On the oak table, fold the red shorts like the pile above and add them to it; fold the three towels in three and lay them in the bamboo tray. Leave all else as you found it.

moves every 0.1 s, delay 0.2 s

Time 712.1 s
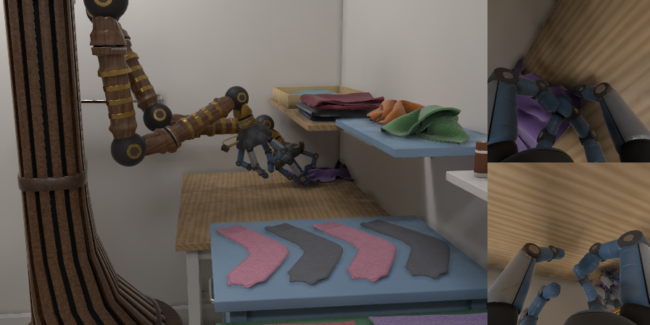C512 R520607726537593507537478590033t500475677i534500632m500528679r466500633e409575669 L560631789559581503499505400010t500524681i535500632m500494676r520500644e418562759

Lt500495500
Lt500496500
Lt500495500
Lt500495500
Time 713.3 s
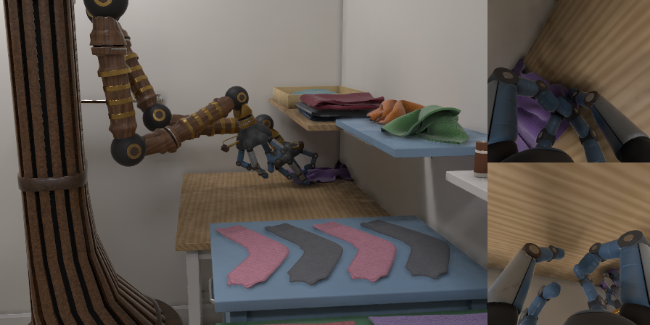C512 R520607726537593507537478590033t500475677i534500632m500528679r466500633e409575669 L559630789559581503499505400003t500513683i535500632m500491678r520500644e417562759

L495494500
L492494500
L488494499
L485493499
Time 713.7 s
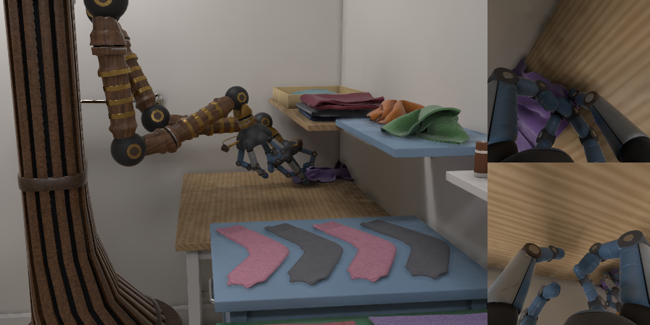C512 R520607726537593507537478590033t500475677i534500632m500528679r466500633e409575669 L557628789559581503499505400003t500513683i535500632m500491678r520500644e415563759

L485493498
L488495499
L493497499
hold
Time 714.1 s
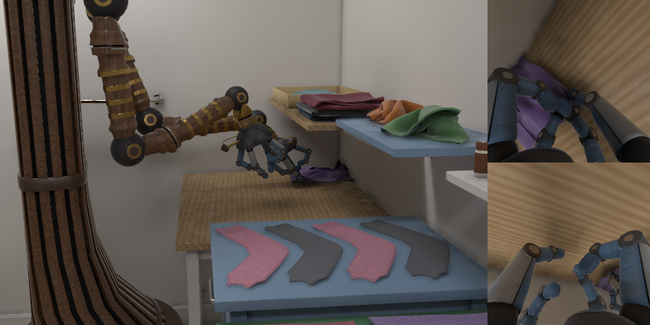C512 R520607726537593507537478590033t500475677i534500632m500528679r466500633e409575669 L551626788559581503499505400003t500513683i535500632m500491678r520500644e409566761

L499499500
hold
hold
L496499499500501502500
L493499499501502503500
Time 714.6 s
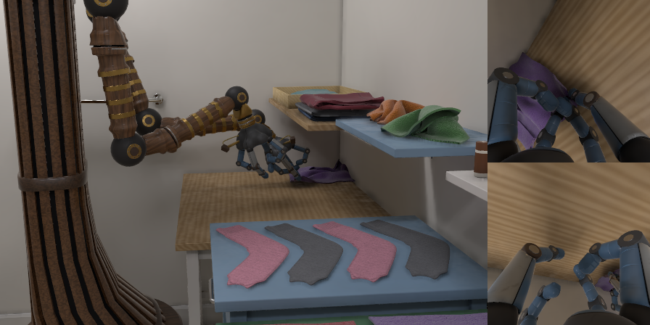C512 R520607726537593507537478590033t500475677i534500632m500528679r466500633e409575669 L551626788559581503499505400003t500513683i535500632m500491678r520500644e408567761

L490499498501502504500
L486499497501502504500
L482499495501503504500
L478500494500503504500
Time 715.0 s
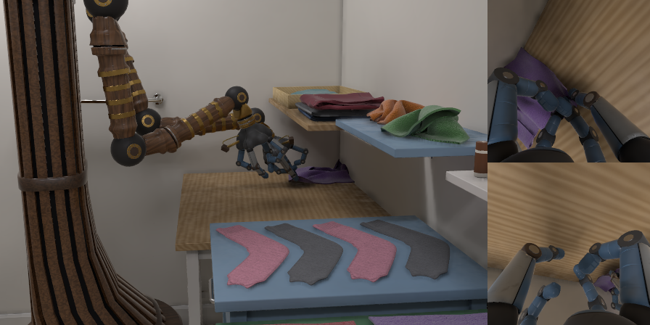C512 R520607726537593507537478590033t500475677i534500632m500528679r466500633e409575669 L547626787554584503495506400003t500513683i535500632m500491678r520500644e407567761

L475499494500502504500e486505502
L474499494501502504500
L473500493501503505500
L472500493501502505500
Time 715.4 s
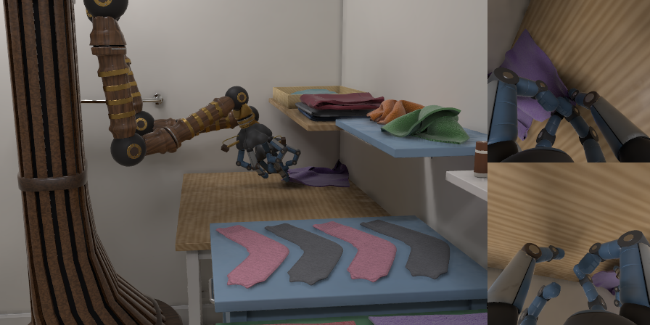C512 R520607726537593507537478590033t500475677i534500632m500528679r466500633e409575669 L536625784550587501491507401003t500513683i535500632m500490678r520500644e399570764

L472500492500502504500
L472500492500503504500
L474500493501503505500
L475500493501503505500
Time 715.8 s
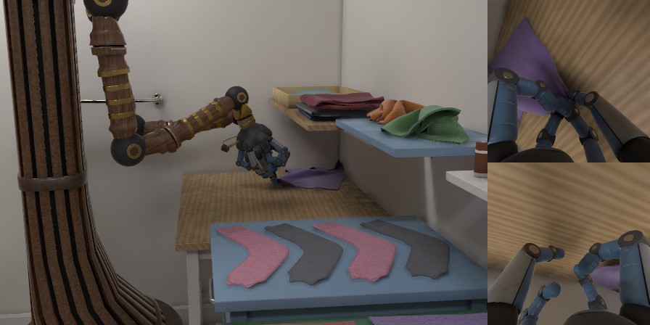C512 R520607726537593507537478590033t500475677i534500632m500528679r466500633e409575669 L524626781545590501487507401003t500513683i535500632m500490678r520500644e389573770

L476500493500503504500
L476500493500504504500
L474500493501504504500
L473500493501504504500
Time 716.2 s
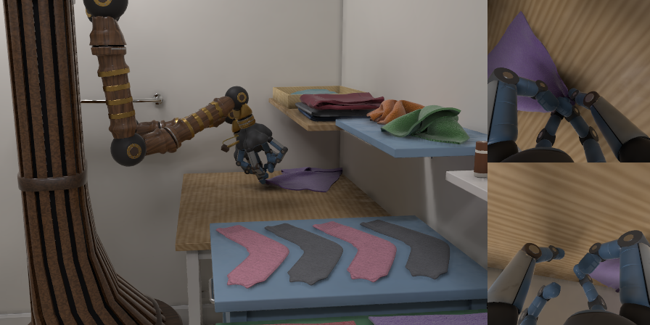C512 R520607726537593507537478590033t500475677i534500632m500528679r466500633e409575669 L514626778539592500482508402003t500513683i535500632m500490678r520500644e382575776

L472500492500504504500
L471500491500504504500
L472500491500505504500
L473501492501505504500
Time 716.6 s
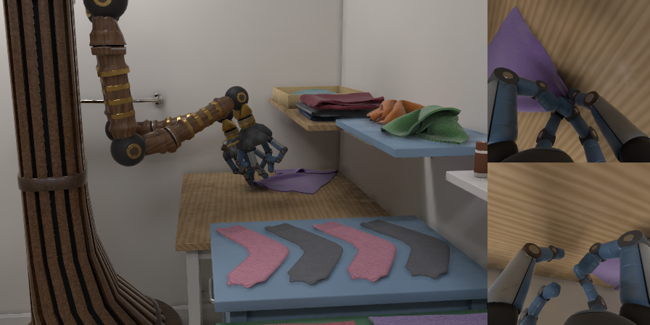C512 R520607726537593507537478590033t500475677i534500632m500528679r466500633e409575669 L501626775534594499476508403003t500513683i535500632m500490678r520500644e374575784

L473501492501504504500
L474500492500504504500e489498517
L477500493500504504500
L479500494501504504500
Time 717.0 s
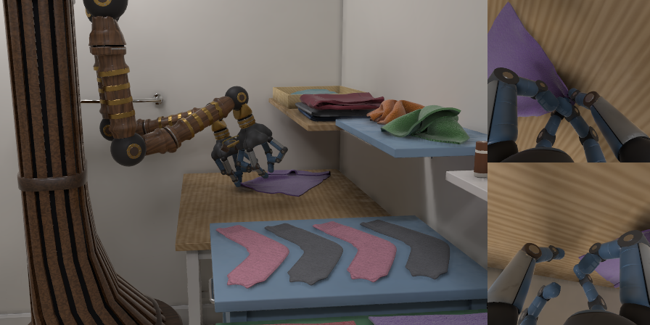C512 R520607726537593507537478590033t500475677i534500632m500528679r466500633e409575669 L490627772529596498469508405003t500513683i535500632m500490678r520500644e368575792

L482500494501504504500
L485500495501504504500
L490500496500505504500
L494499498500504504500
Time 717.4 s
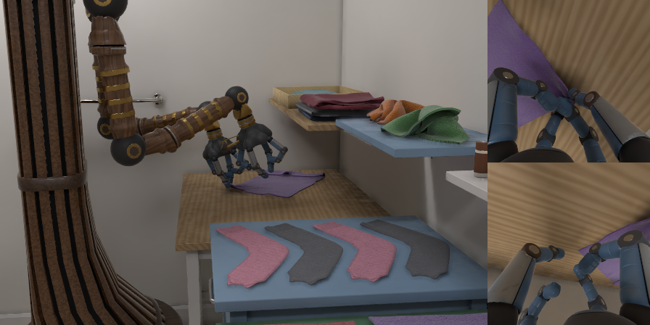C512 R520607726537593507537478590033t500475677i534500632m500528679r466500633e409575669 L481627769524597499463508407002t500513683i535500632m499490678r520500644e365574796

L497499499
L499499499500501501500
hold
hold
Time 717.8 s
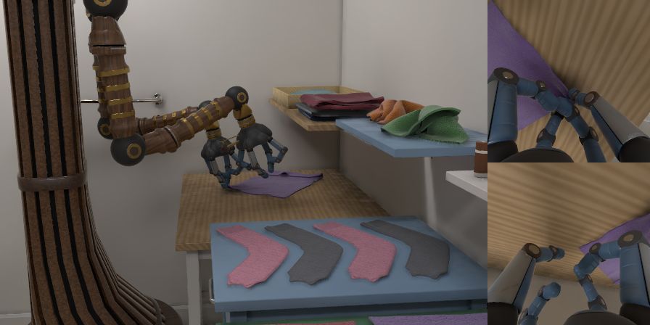C512 R520607726537593507537478590033t500475677i534500632m500528679r466500633e409575669 L480627769521598498459506409002t500513683i535500632m499490678r520500644e365574795

Rt500493500m500507499
hold
Rm500506500
hold
hold
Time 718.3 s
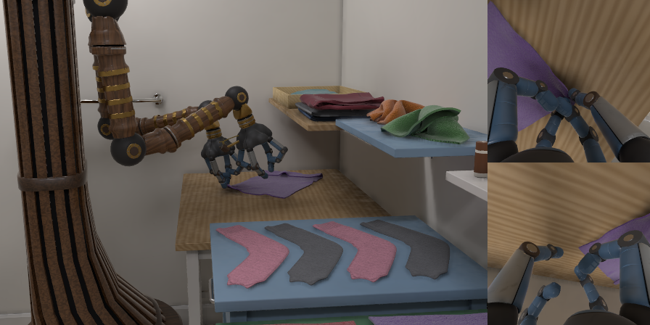C512 R520607726537593507537478590044t500469677i534500632m500533678r466500633e409575669 L480627769520598497459506409002t500513683i535500632m499490678r520500644e366574795

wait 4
R502503506498502501500
R505507512496503503500
R509512520495503504500
R512517526495503504500
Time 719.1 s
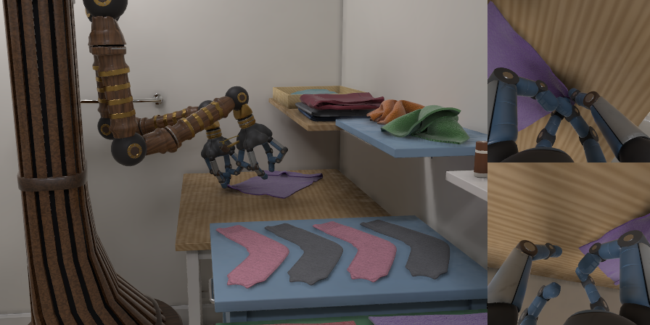C512 R520608728536593505539481590047t500468677i534500632m500534679r466500633e414574670 L480627769520598498459506409002t500513683i535500632m499490678r520500644e366574795

R514521530495503504500
R514521529495503504500
R511519524496503504500
R508517517496502503500
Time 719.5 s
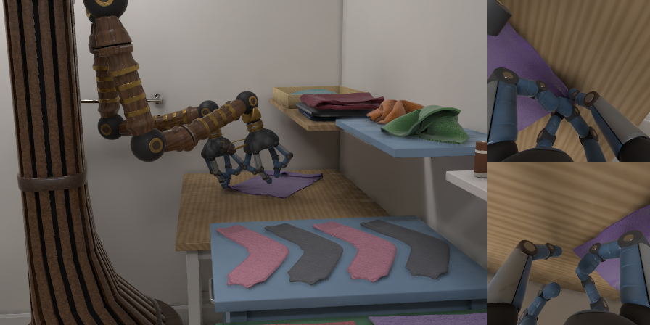C512 R525615737531595496544489589047t500468677i534500632m500534679r466500633e426572674 L480627769520598498459506409002t500513683i535500632m499491678r520500644e366574795

R505515510498501502500
R503513505
R502512502
R502511501
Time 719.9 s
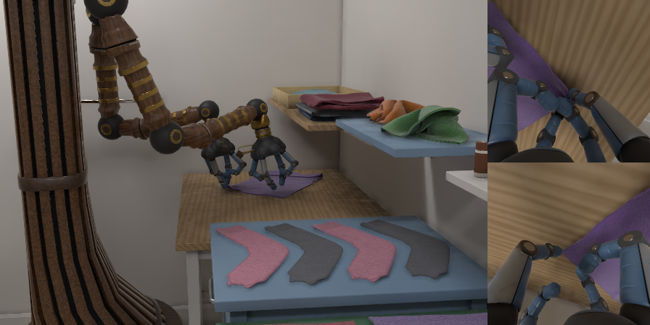C512 R530624745525596489548498588047t500468677i534500632m500534679r466500633e439567679 L480627769520598497459506409002t500513683i535500632m499491678r520500644e366574795

R502510501
R502509501
R501506500
R500503500
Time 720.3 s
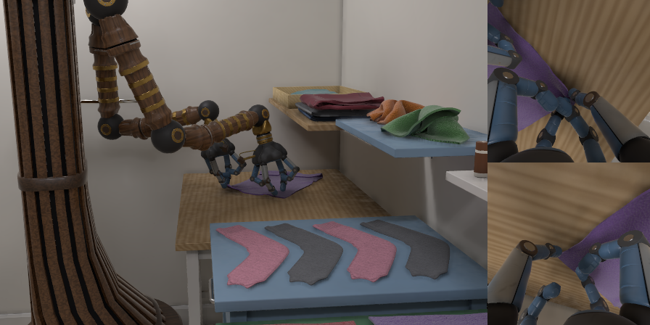C512 R531629746526596489547497588047t500468677i534500632m500534679r466500633e439567680 L480627769520598497459506409002t500513683i535500632m499490678r520500644e366574795

R499501500
R499500500
hold
hold
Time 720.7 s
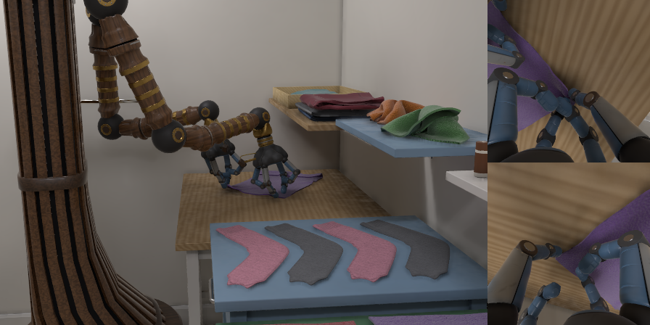C512 R531631747526596489547497588046t500468677i534500632m500534679r466500633e439567680 L480627769520598497459506409002t500513683i535500632m499490678r520500644e366574795

R499500499
R499501499
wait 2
Rt500509501m500493501
Rt500506504
Rt500506504
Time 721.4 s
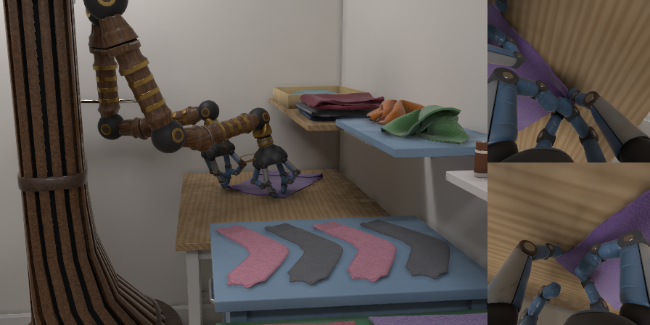C512 R531631747526596490547497588046t500469677i534500632m500534679r466500633e439567680 L480627769520598497459506409002t500513683i535500632m499490678r520500644e366574795

Rt500506503m501493500
Rt500506503m501493500
Rt500506502m501493500
Rt500511498m500493500
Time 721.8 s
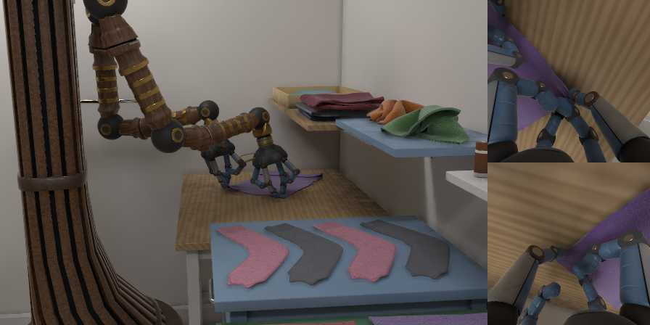C512 R531630746526596489547497588029t500478681i534500632m500526680r466500633e439567680 L480627769520598497459506409002t500513683i535500632m499491678r520500644e366574795

Rt500521490m500493500
Rt500522488m500493499
Rm500492498
Rt500504496m500491497
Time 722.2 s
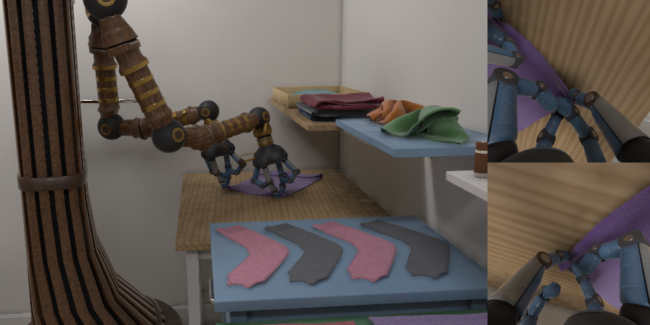C512 R531631747526596489547497588004t500495677i534500632m500518680r466500633e439567680 L480627769520598497459506409002t500513683i535500632m499491678r520500644e366574795

Rt500501498m501490497
Rt500501498m501490496
Rt500502498m501489495
hold
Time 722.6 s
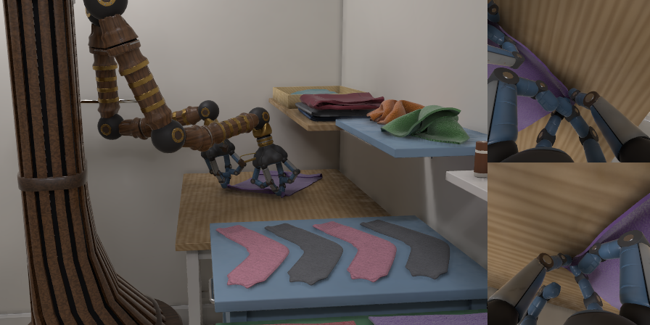C512 R531631747526596490547497588003t500494677i534500632m499516680r466500633e439567680 L480627769520598497459506409002t500513683i535500632m499491678r520500644e366574795

R497499496500501501500 L498499499501501500500
R494495493501502501500 L496498498501502500500
R492493492501503502500 L494497497500503500500
R491493491501503502500 L493496496500504501500
R490493490502503502500 L493497496500504501500
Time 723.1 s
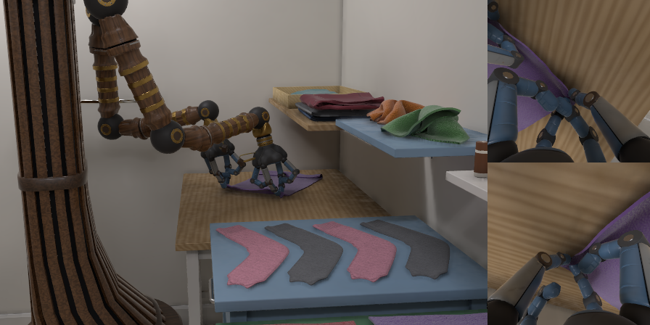C512 R530630745525596490549496587003t500493677i534500632m500515680r466500633e437568679 L479627769520598498457507410002t500513683i535500632m499491678r520500644e365574796

R489493490502504503500 L493497496500504501500
R488493489502504503500 L492496496501505501500
R488494488502504503500 L492496495501505501500
R487494487502504503500 L492497494500505502500
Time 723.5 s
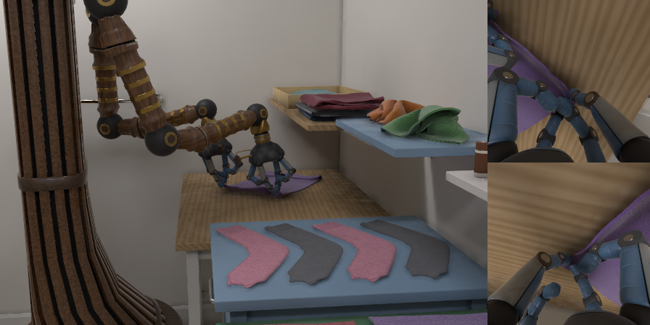C512 R525627741521598492554495584003t500493677i534500632m500515680r466500633e433570677 L476625767519598497451506413002t500513683i535500632m499491678r520500644e364574798

R487494487502504503500 L492497494500505502500
R486496487502505503500 L491497494500505501500
R486496486503505503500 L490497495501505501500e499499508
R485496486503504503500 L490497494501505501500
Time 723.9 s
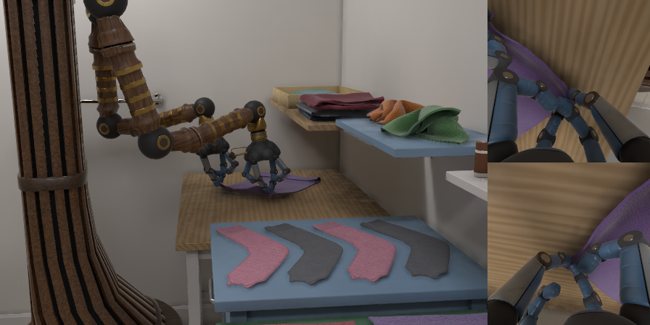C512 R519624736516599495559495581003t500493677i534500632m500515680r466500633e427572674 L473624765517599496444506417002t500513683i535500632m499491678r520500644e363574799

R485496485502504503500 L489498493500505501500
R485497485502505503500 L489499493500505502500
R485498485502505503500 L490499493500506502500
R485499485502504503500 L490500492500506501500
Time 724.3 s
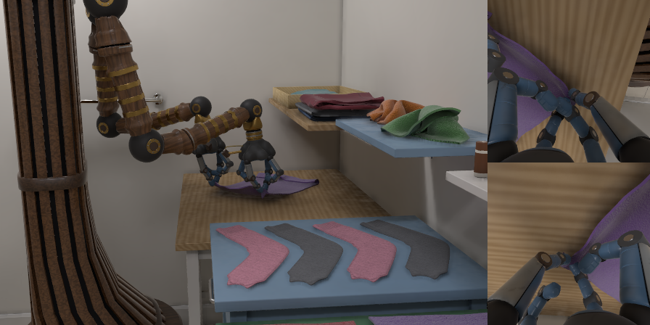C512 R513623730512599498564494576003t500493677i534500632m500515680r466500633e420573671 L468623762515599496438506422002t500513683i535500632m499491678r520500644e362573802

R485499486502504503500 L489500492500505501500
R485499486502504503500 L489501493501504501500
R485501485502504503500 L489502493501504501500
R485502485502504503500 L490502492500505501500
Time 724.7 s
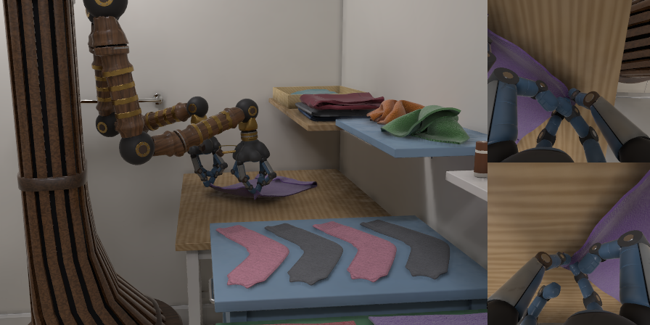C512 R506623724508600501570494572003t500493677i534500632m500515680r466500633e413575669 L464623759513599495432505427002t500513683i535500632m498491678r520500644e361573804

R485502486502504503500 L490502491500505501500
R486502487502503503500 L490503492500504501500
R487503486501503502500 L490503492500504501500
R487503487501503502500 L491503492500504501500
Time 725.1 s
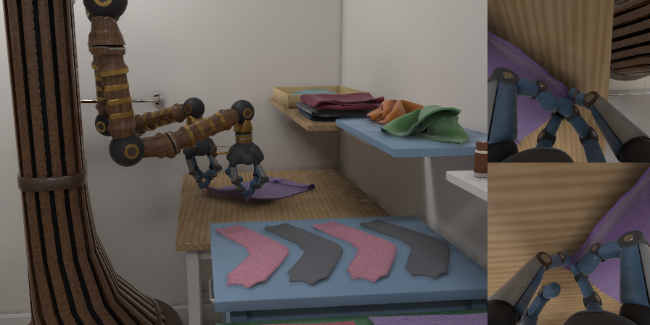C512 R500623718503600504574495567003t500493677i534500632m500515680r466500633e406575668 L460624755511599495427505432002t500513683i535500632m498491678r520500644e360572806

R487503488501503502500 L491503492500503501500
R488504488501503502500 L491503492500503501500
R488505489501503502500 L492503493500503501500
R489505490501502502500 L493503494500503501500e502499504
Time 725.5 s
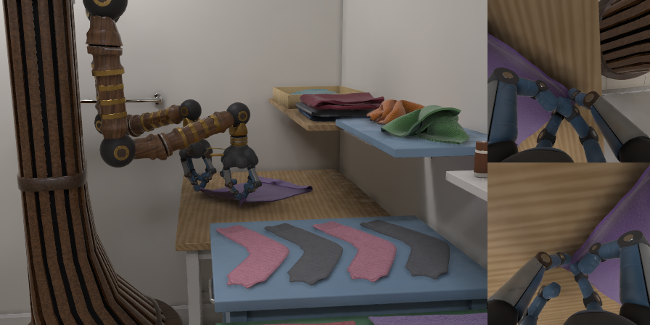C512 R494625712501600506577496564003t500493677i534500632m501515680r466500633e399575667 L456626752509599494423504436002t500513683i535500632m498491678r520500644e359572807

R490505491501502502500 L493503494500503501500
R492505492501502501500 L493503494
R492506492501502501500 L494502495500502500500
R494504495 L496501497
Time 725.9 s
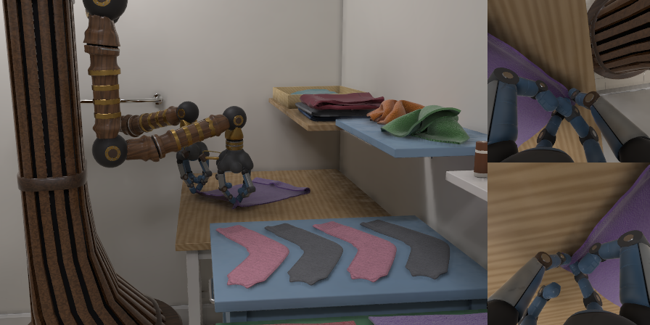C512 R490627708498600508579496561003t500493677i534500632m501515680r466500633e394575666 L453628749508600494420503440002t500513683i535500632m498491678r520500644e360571808

hold
hold
hold
Lt500497498m502499501r499500503
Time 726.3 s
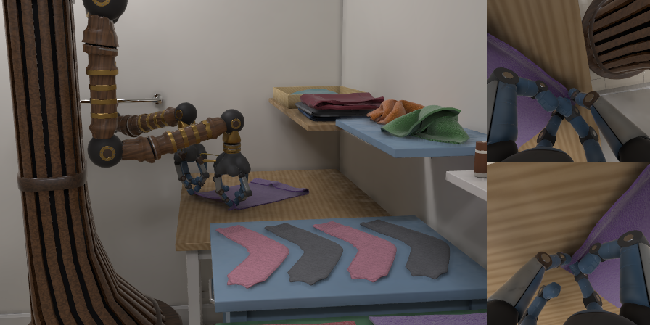C512 R488629707498600509580497560003t500493677i534500632m501515680r466500633e393575666 L452628748508600494420503441002t500513683i535500632m498491678r520500644e359571809

Lt500508501m502493501r492500510
Lr492500510
Lt500509500m501493501r492500509
Lt500509500m500493500r495500506
L499500500501500500500t500509500m500493500r497500505
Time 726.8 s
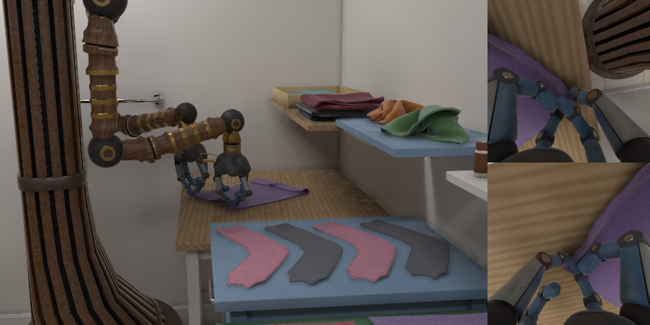C512 R488629707498600509580497560003t500493677i534500632m501515680r466500633e393575666 L452628748508600494420503441014t500519683i535500632m500485678r513500652e359571809

Lt500509499m500493500r498500504
Lt500509499m500493500r498500504
Lt500509498m500493500r498500504
Lt500509498m500493500r498500504
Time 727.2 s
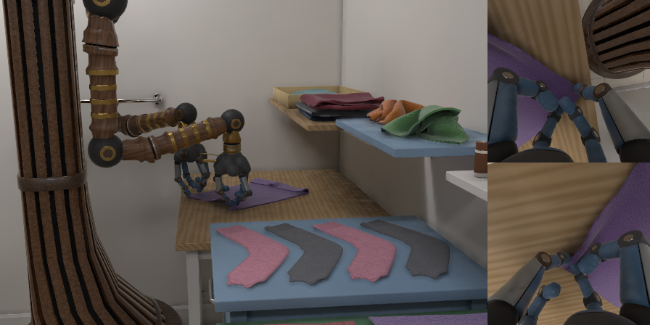C512 R488629707498600509580497560003t500493677i534500632m501515680r466500633e393575666 L452628749508600495420503441033t500530682i535500632m500478678r509500659e360571808

Lt500508498m500493499r498500504
Lt500505498m500493499r497500504
Lm500492500r497500504
Rt500488503m499507501 Lm500490501r497500504
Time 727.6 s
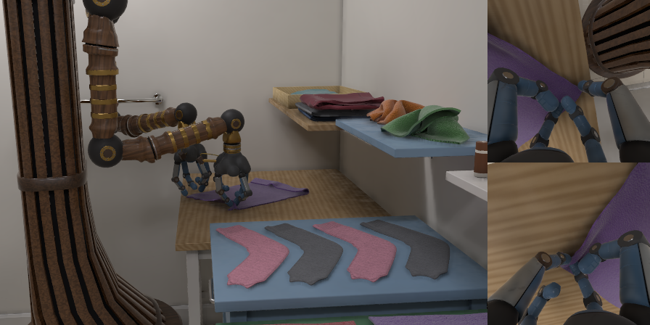C512 R488629707498600509580497560003t500493677i534500632m501515680r466500633e393575666 L451628749508600495420503441051t500541680i535500632m500470678r506500664e360571808

Lm500491502r497500504
Rt500488502 Lm500494501r497500503
Rt500488502m500507500
Rt500488501m500507500
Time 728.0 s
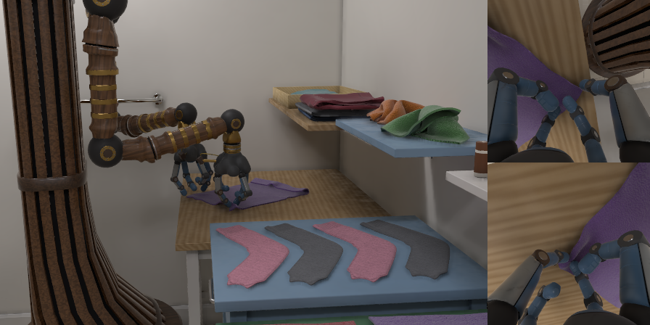C512 R488629707498600509580497560018t500483679i534500632m500520681r466500633e393575666 L452628749508600495420503441063t500542679i535500632m500459679r502500669e360571808

Rt500488501m500507500
Rt500488500m500507500
Rt500488500m500507500
Rt500490499m500507499
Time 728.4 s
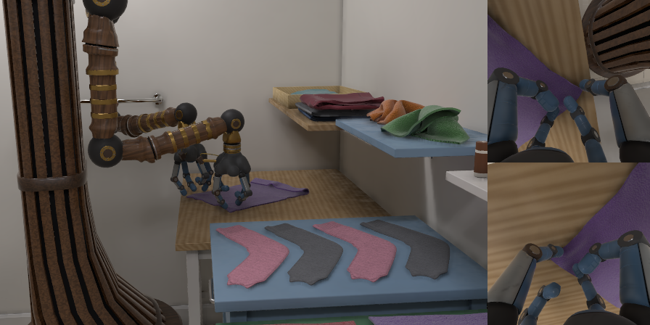C512 R488629707498600509580497560039t500468681i534500632m500527681r466500633e393575666 L452628749508600495420503441065t500542679i535500632m500458679r501500670e360571808

Rt500496498m500507499
Rt500501497m500506499
Rt500503497m500507499
Rm500507500
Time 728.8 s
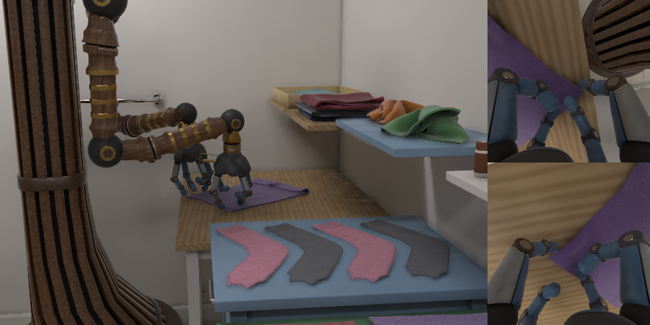C512 R488629707498600509580497560057t500458679i534500632m500535679r466500633e393575666 L452628749508600495420503441065t500542679i535500632m500458679r501500670e360571808

R500499500m500505500 L500498500
R503494503 L504494503
R508489506t500500501 L508490506
R513486510 L512487510
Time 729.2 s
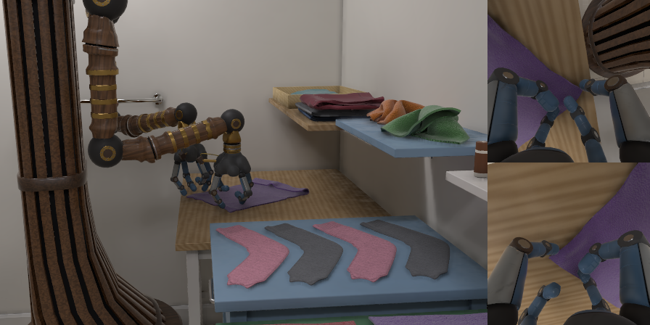C512 R489629707498600509580497560061t500461677i534500632m500542679r466500633e394575666 L452628749508600495419503441065t500542679i535500632m500458679r501500670e360572808

R515486512 L515487512
R515491513500499500500 L516492513500499500500
R515496513 L516497513
R516498513500498500500 L518498514500498501500
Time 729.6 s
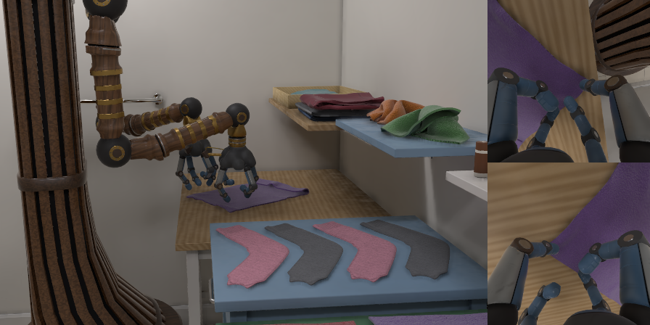C512 R494624711498600509580497560062t500461677i534500632m500542679r466500633e401575667 L457623753508600495420503441065t500542679i535500632m500458679r501500670e361572805

R517498513 L519499516e512503486
R517499514499499500500 L519499515500499500500e512503487
R516499514499499500500 L518499515501498500500e511503485
R514498512500498500500 L517499514501498500500
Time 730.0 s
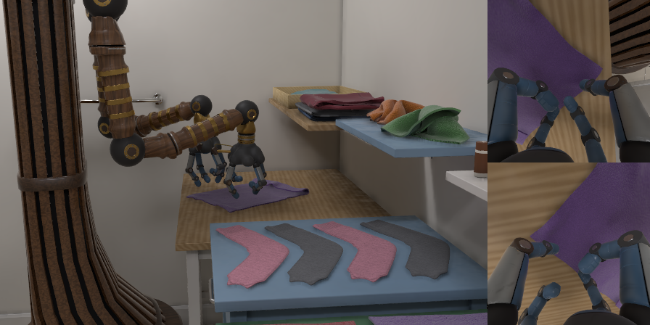C512 R502623717497600508579497562062t500461678i534500632m500542679r466500633e413575668 L466622760506600494421501439065t500542679i535500632m500458679r501500670e366574798

R513498509500498500500 L514499511500498500500
R509499507 L510499508
R505499505500499499500 L506499505501499501500
L502499503
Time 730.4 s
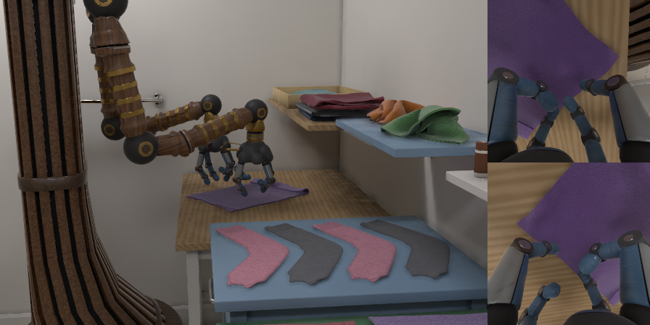C512 R509622722496600506577499564062t500461678i534500632m500542679r466500633e421573670 L473622766506600494423501437065t500542679i535500632m500458679r501500670e370575792

R500499500
R499499500500500500500
hold
Lt500490503m500506488r493500495
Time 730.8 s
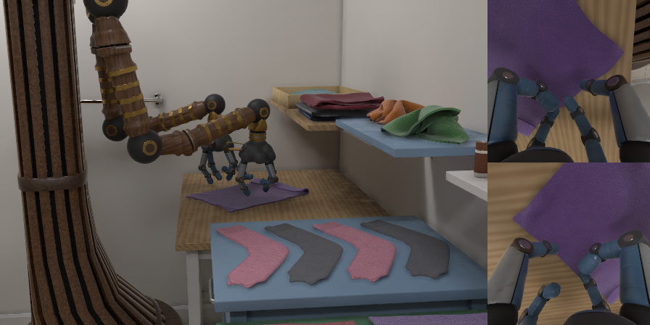C512 R510622723497600506577498564062t500461678i534500632m500542679r466500633e422573670 L474622767505600495423500436065t500542679i535500632m500458679r501500670e371575790

Lt500469503m500509458r475500475
Lt500462500r467500466
Lt500473498m500501469
Lt500486496m500497489r484500488
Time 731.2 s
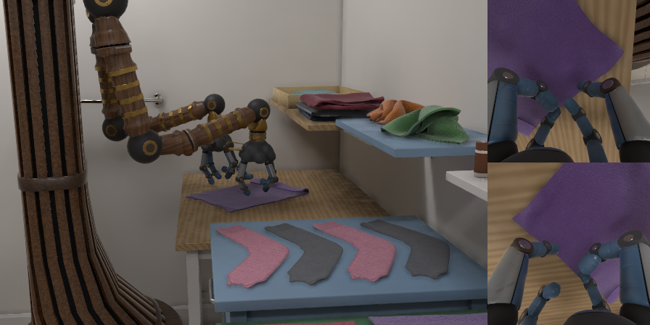C512 R510622723497600506577499564062t500461678i534500632m500542679r466500633e422573670 L474622767505600495423500436035t500523683i535500632m500469653r490500654e371575790

Lt500494498r494500497
Lm500498498r496500497
Lt500498499
hold
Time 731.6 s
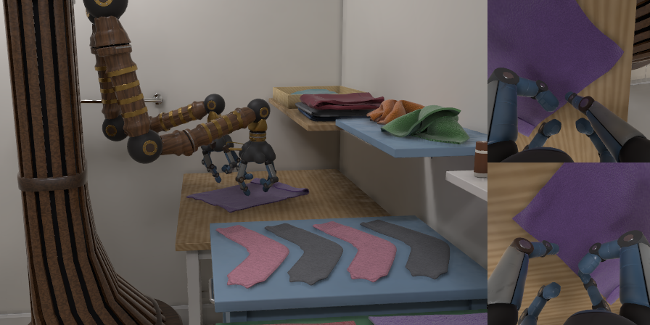C512 R510622723497600506577499564062t500461678i534500632m500542679r466500633e422573670 L474622767505600495423500436016t500502680i535500632m500467633r468500634e371575790

Lt500511504m500506502
Lm500506502
Lt500512504m500506502
Lt500512503m500506502
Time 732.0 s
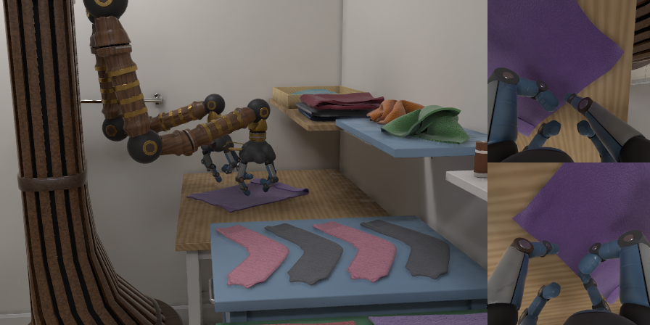C512 R510622723497600506577499564062t500461678i534500632m500542679r466500633e422573670 L474622767505600495423500436018t500506681i535500632m500468633r466500632e371575790

Lt500512503m500506502
Lt500512503m500506502
Lt500512502m500506501
Lt500512502m500506501
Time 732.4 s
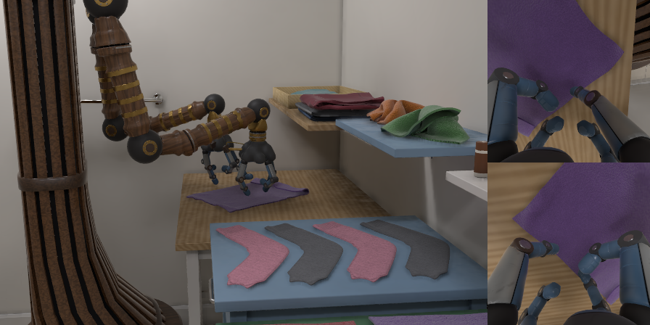C512 R510622723497600506577499564062t500461678i534500632m500542679r466500633e422573670 L474622767505600495423500436026t500522686i535500632m500475636r466500632e371575790

Lt500512501m500506501
Lt500512501m500504502
Lt500512500m500502503
Lt500512500m500500504
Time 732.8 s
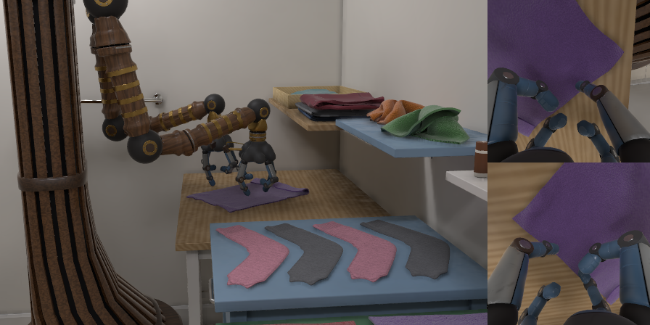C512 R510622723497600506577499564062t500461678i534500632m500542679r466500633e422573670 L474622767505600495423500436034t500536688i535500632m500482638r466500632e371575790

Lt500512500m500499504
Lt500512499m500506501
Lt500512499m500506501
Lt500505498m500498505
